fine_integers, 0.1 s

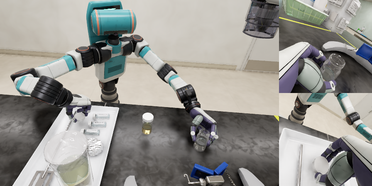R 446 -410 46, 1 0 -100, -26 97 0, 36, tips 16 18 122, 23 70 123, 6 68 122, -8 29 64, -17 31 56. L 845 -114 38, 42 -80 -42, -89 -47 0, 36, tips 15 -18 122, 24 -69 123, 7 -69 123, -8 -28 64, -17 -31 56. Camera 996 -593 557, -59 55 -58, 66 75 4
44632,-41038,4612,-4104,31095,-15,3574,1555,1809,12167,2341,7006,12255,610,6761,12237,-760,2907,6427,-1668,3053,5620,84541,-11362,3783,19353,-11688,12359,3615,1505,-1787,12203,2400,-6884,12294,657,-6920,12287,-800,-2831,6413,-1683,-3055,5626

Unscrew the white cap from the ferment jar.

44720,-40964,4253,-4104,31096,-13,2069,1668,3154,11872,2240,6218,12103,606,6253,12064,-784,2937,6303,-1616,3051,5681,84499,-11342,3708,19355,-11685,12360,2260,1405,-1787,12203,2300,-6884,12294,557,-6920,12287,-800,-2831,6513,-1601,-3059,5676
